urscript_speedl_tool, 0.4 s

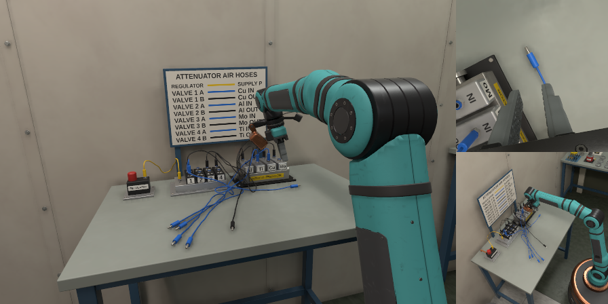R 201 256 944, 25 97 0, 0 0 -100, 24. Camera 380, -1 24 97, 100 4 0

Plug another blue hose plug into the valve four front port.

speedl(in_tool([0.009, 0.004, 0.018, 0.01, 0.01, -0.01]), a=5)
rq_move(200)
